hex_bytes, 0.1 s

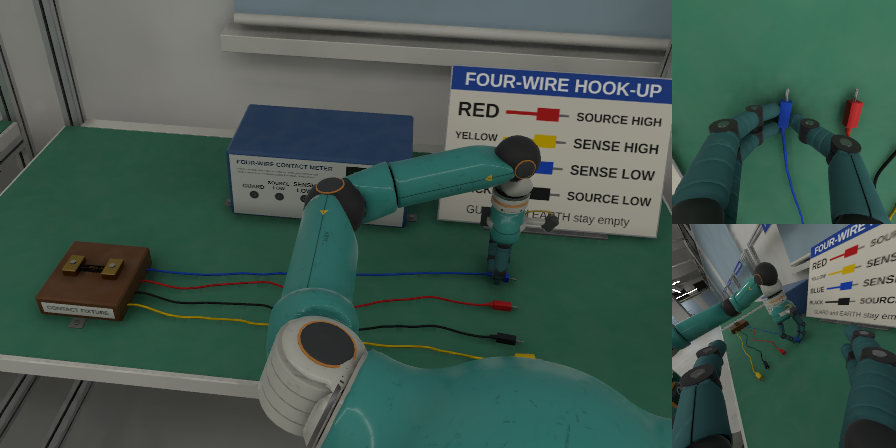R 532 589 694, -79 9 61, 60 37 71, 126, tips 0 -75 146, 12 74 147, -12 74 147. L 306 751 857, 5 100 -1, -22 0 -98, 10, tips 0 14 146, 12 -13 147, -12 -13 147. Base. Camera 768, 1 60 80, 100 -2 0

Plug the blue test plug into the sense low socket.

8008008008008008000008008008008008008008008008008038037F7800800800FFF8007A37DC80083E7E380082C7E8800800800
